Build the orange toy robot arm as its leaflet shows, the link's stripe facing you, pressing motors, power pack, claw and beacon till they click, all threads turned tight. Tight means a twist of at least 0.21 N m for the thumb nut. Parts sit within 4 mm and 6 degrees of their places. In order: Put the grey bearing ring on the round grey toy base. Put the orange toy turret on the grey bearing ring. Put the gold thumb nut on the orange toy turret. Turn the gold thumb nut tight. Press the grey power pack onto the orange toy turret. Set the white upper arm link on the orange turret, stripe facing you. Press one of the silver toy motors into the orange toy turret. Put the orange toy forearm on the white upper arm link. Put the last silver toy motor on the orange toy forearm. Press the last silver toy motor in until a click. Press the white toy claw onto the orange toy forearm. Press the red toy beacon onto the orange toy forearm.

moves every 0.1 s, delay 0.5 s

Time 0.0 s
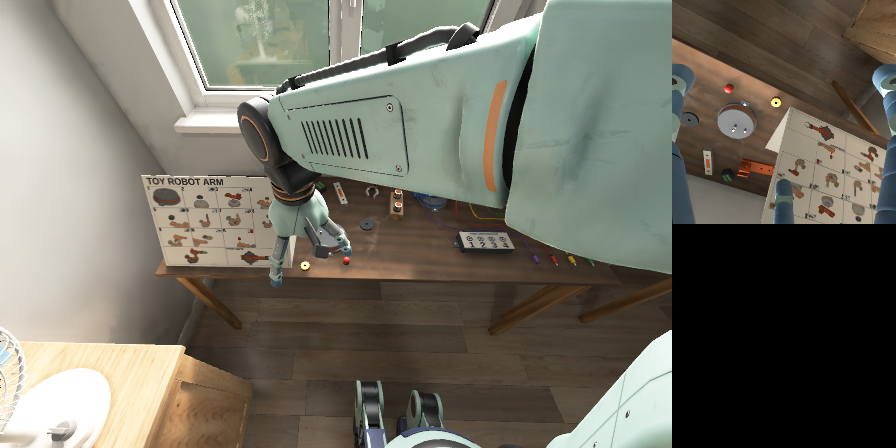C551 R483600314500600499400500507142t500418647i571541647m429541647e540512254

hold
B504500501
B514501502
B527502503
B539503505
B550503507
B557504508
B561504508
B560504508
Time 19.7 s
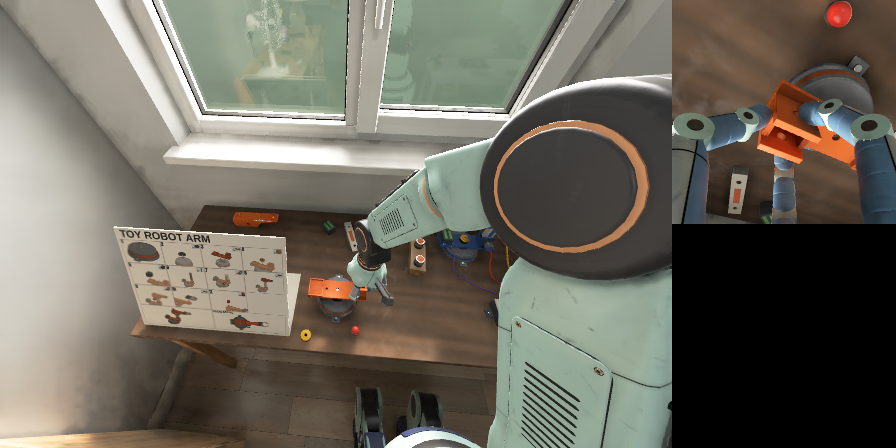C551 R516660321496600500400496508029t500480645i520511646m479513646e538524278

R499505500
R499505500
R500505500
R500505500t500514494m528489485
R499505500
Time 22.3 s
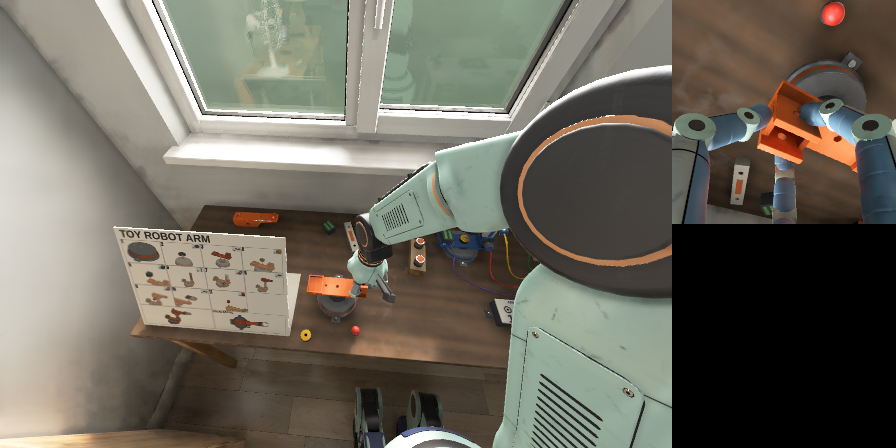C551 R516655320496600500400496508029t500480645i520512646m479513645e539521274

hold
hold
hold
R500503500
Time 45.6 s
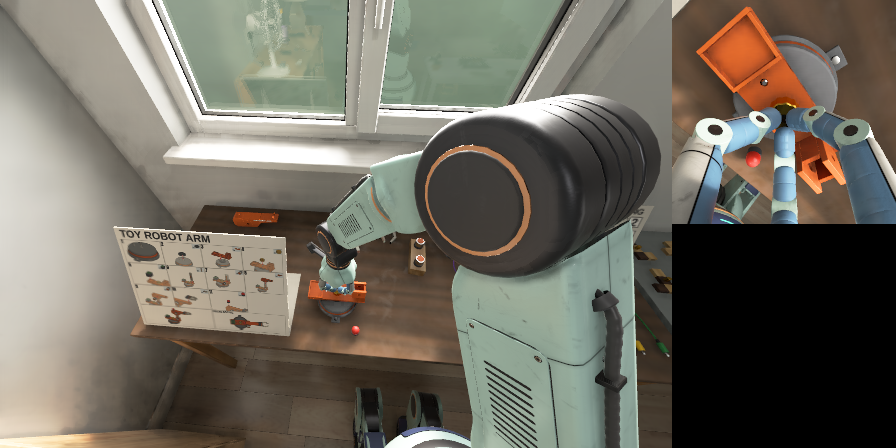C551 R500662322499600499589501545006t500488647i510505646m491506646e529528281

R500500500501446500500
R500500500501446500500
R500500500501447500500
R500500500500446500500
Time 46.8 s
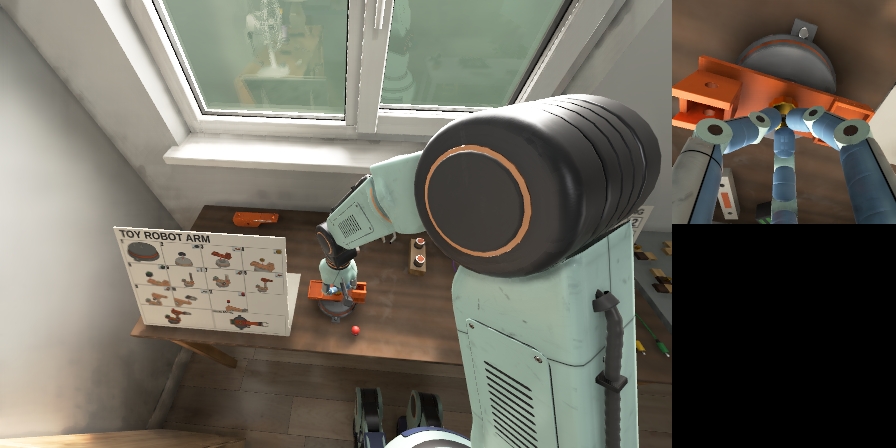C551 R500662322499600500402499519006t500488647i510505646m491506646e529528281

R500500500501446500500
R500500500501445500500
R500500500501445500500
R500501500501449500500
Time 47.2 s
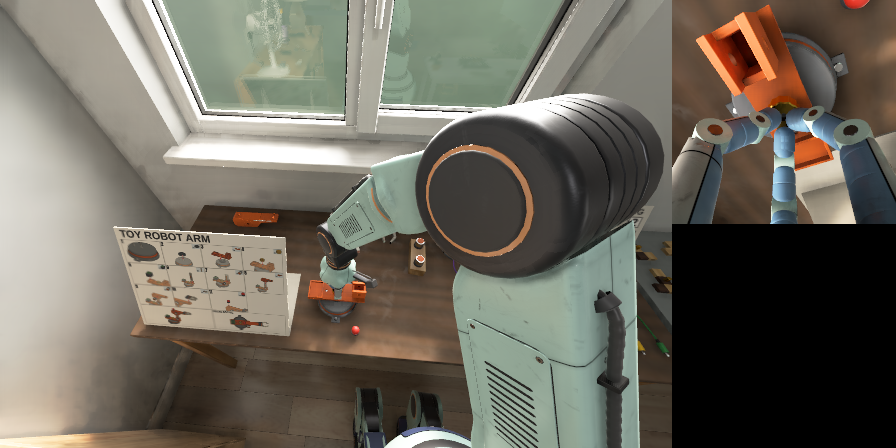C551 R499662322499600500414499449006t500488647i510505646m491506646e529528281

R500503500500469500500
R500505500500493500500
R500504500500522500500
R500504499499544500500
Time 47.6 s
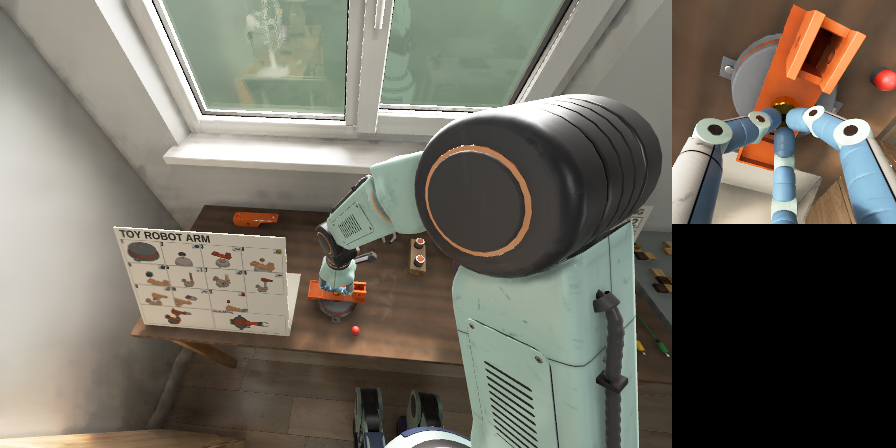C551 R499662322499600500489500401006t500488647i510505646m491506646e529528281

R500504499499554500500t500499500
R500504499499555500500
R500504499498555500500i499501501
R500504499498556500500
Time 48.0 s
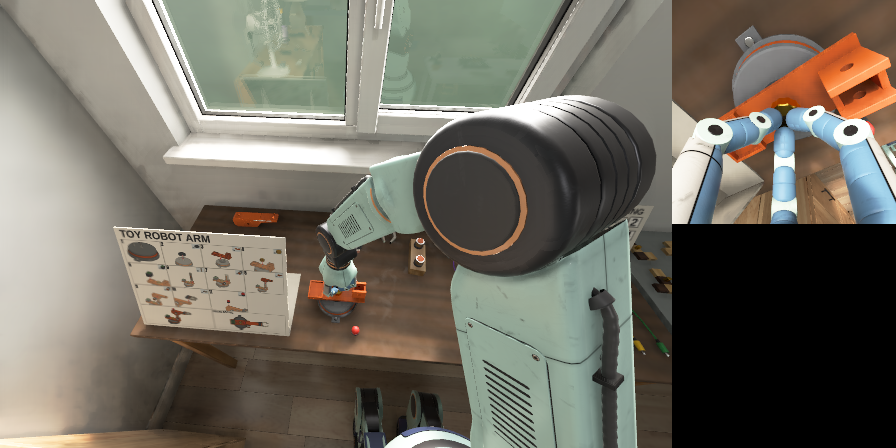C551 R499663322499600500536500407006t500489647i509505646m491506646e528529281

R500504499499556500500
R500504499499556500500t500500501
R500504499499556501500i500503501
R499504499499556501500
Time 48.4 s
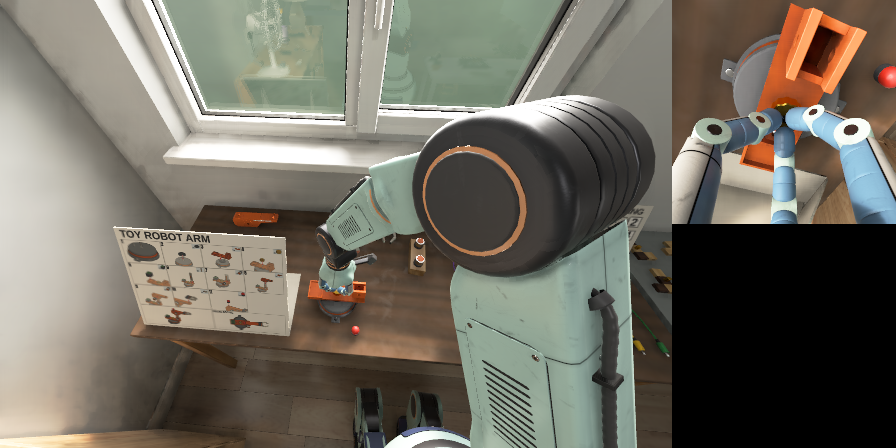C551 R499663323499600501465500406006t500489646i510505646m491506646e528529281

R499504499499555500500
R499504499499556500500
R499504499499555501500
R499504500500556501500
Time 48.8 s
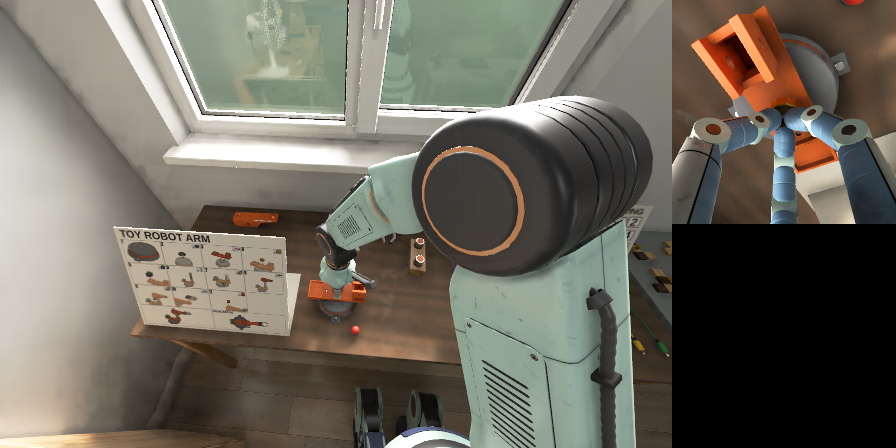C551 R499663323499600500407499463005t500489646i509504646m491506646e528529282

R498504500500556501500
R498504500499556501500i501502501
R499504500499557501500i502501501
R499504501500556500500
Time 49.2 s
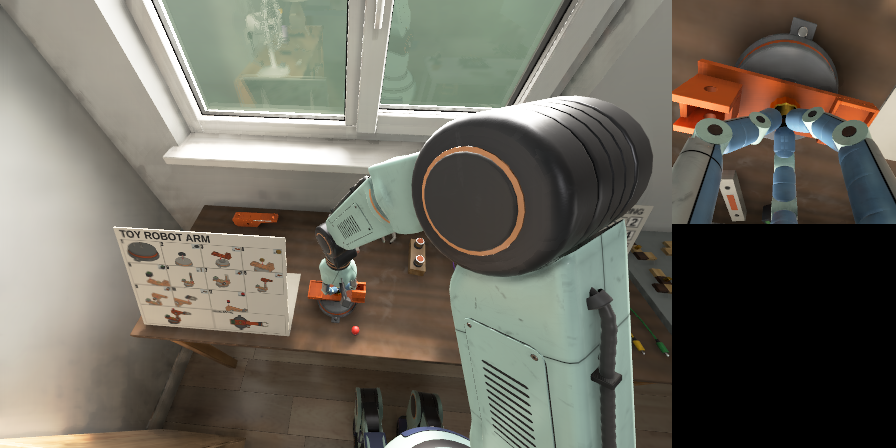C551 R500663322500600500410500543005t500489647i509506647m491506646e528529282

R499504501500555500500
R499504501500555500500
R499503501500555501500i503500501
R499503501500555501500
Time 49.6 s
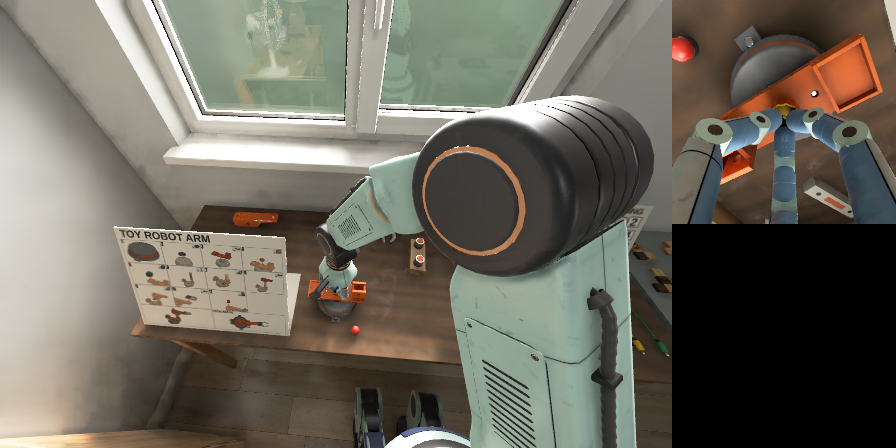C551 R499663322499600499471500596005t500489647i508506647m491506646e528529282

R500503500499555500500
R500503500499556500500t500498501
R500503500499555500500
R501503499499556500500i501503501
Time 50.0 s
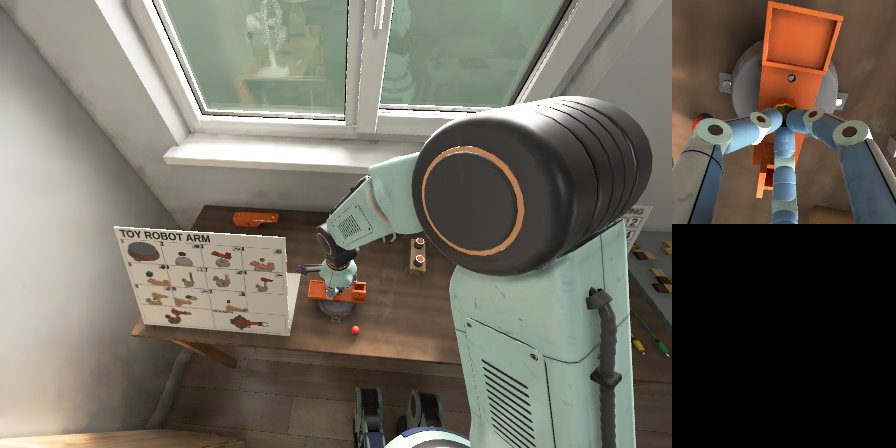C551 R499663322499600500551501586005t500489647i508506647m491506646e528529282

R501503499499555500500i501504501
R500503499499552500500
R500501499499533500500t500498500i500505501
R501499499499512499500t500497501
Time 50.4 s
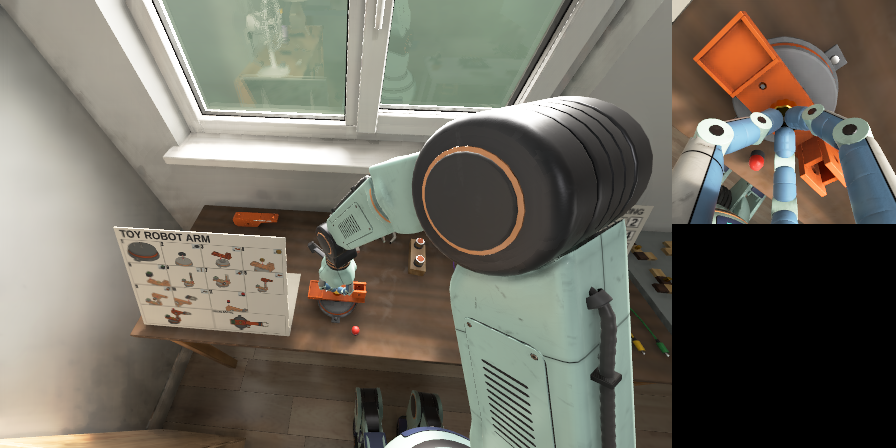C551 R499663322499600500598501521005t500490646i510504646m491506646e528529282

R501498499i499504501
R500499500t500501500i499500501
Ri499498499
Ri499497499
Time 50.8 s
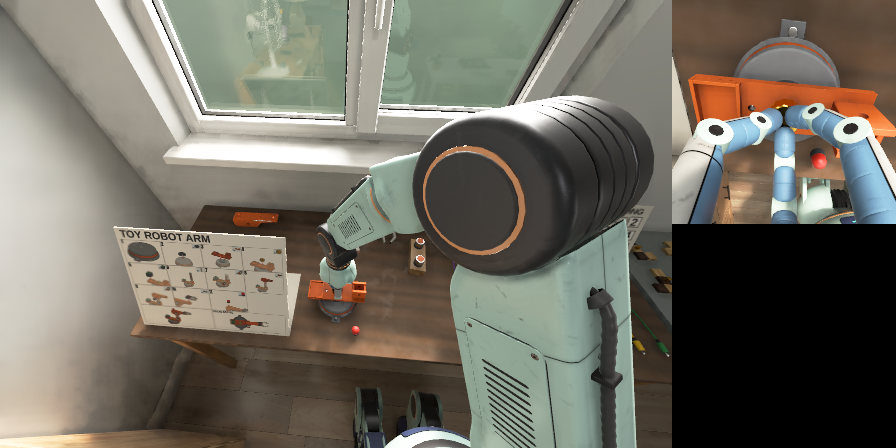C551 R499663323498600500582501443006t500490647i511504646m491506646e528529282

R500500500501496500500
R500500500501477500500
R500500500500457500500
R500500500500448500500
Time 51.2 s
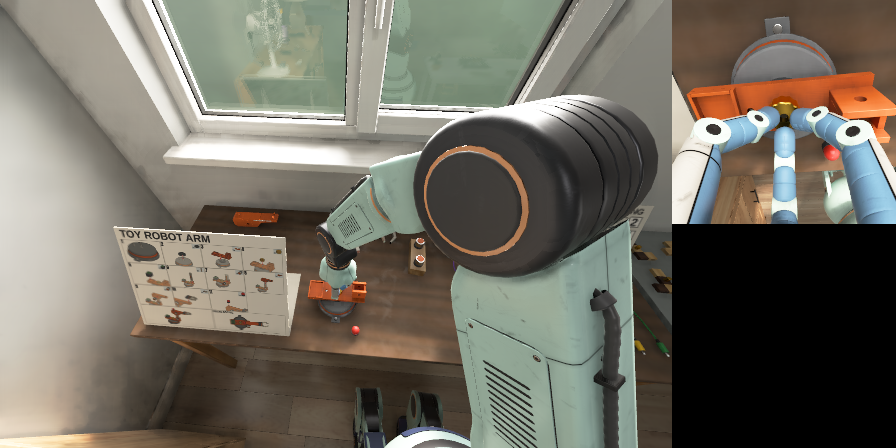C551 R500663322499600499576500435008t500487647i510508648m491506646e528529281

R500500500501446500500
R500500500501446500500
R500500500500446500500
R500500500500446500500
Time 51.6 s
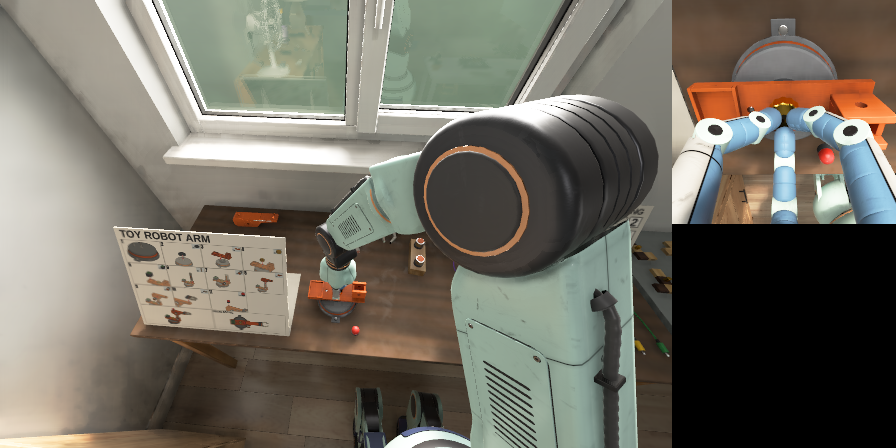C551 R500663322499600500585501448006t500489647i509506647m491506646e528528281

R500500500500445500500
R500500500501445500500
R500500500501447500500
R500500500500445500500
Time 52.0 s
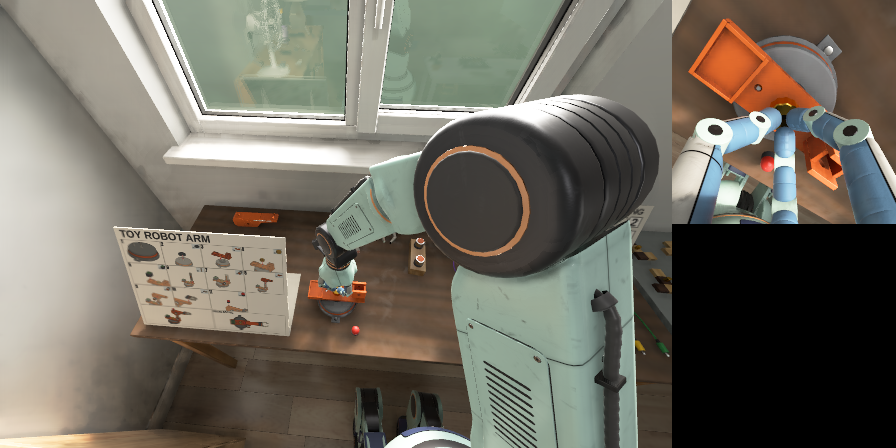C551 R500663322499600500597501526006t500489647i509506647m491506646e528528281

R500500500500446500500
R500500500501446500500
R500500500501446500500
R500500500501446500500
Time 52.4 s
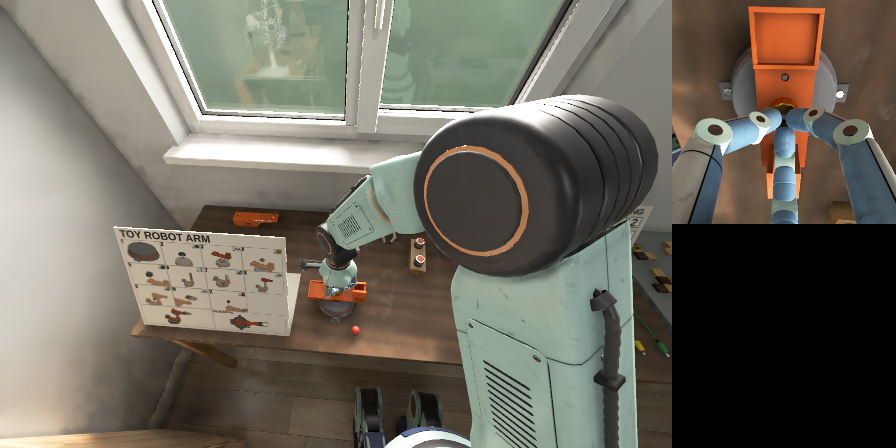C551 R499663322499600500556501583006t500489647i509506647m491506646e528528281

R500500500501445499500
R500500500501445499500
R500500500500446500500
R500500500500446500500
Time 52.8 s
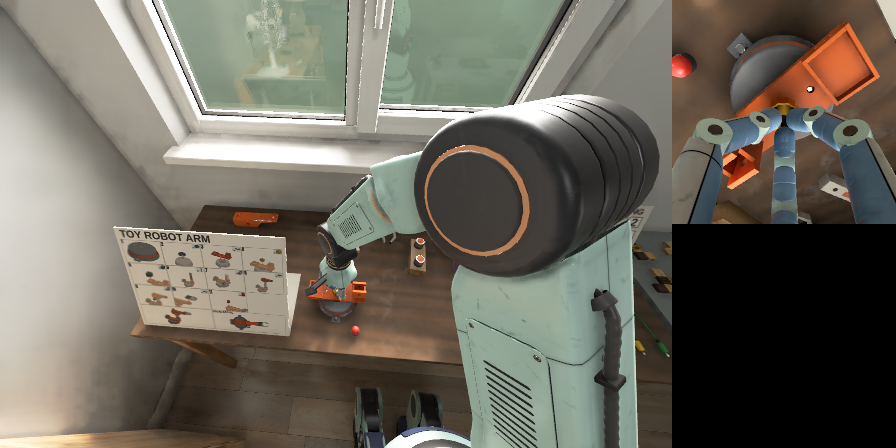C551 R499663322499600500466500594006t500489647i509506647m491506646e529528281

R500500500501446500500
R500500500501446500500
R500500500501445499500
R500500500501445499500
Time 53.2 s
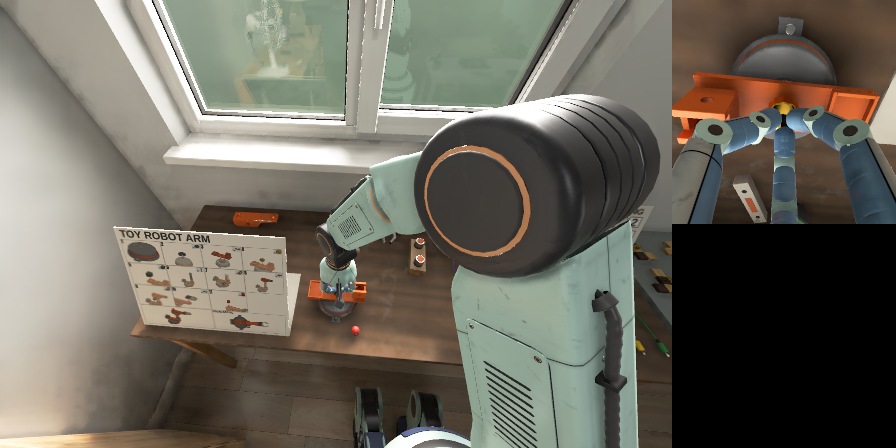C551 R499663322499600500408499539006t500489647i509506647m491506646e528528281

R500500500500446500500
R500500500500446500500
R500500500501446500500
R500500500501446500500
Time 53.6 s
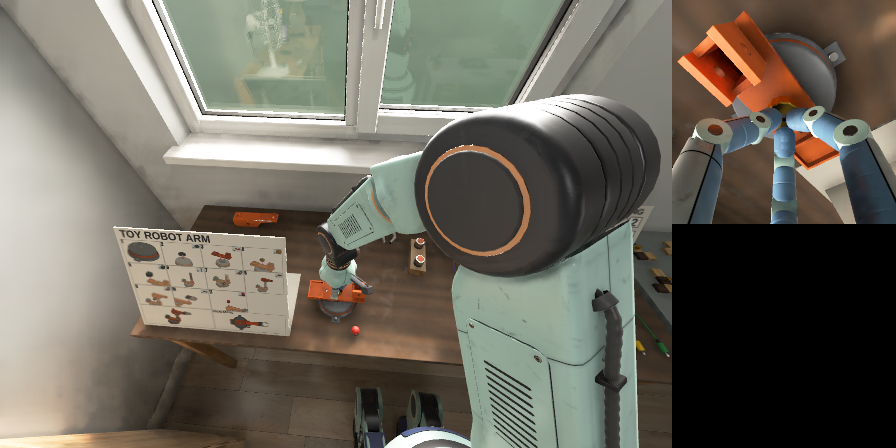C551 R499663322498600500409498458006t500489647i509506647m491506646e529528281

R500501500501450500500
R500503500500468500500
R500505500500493500500
R500504500500522500500
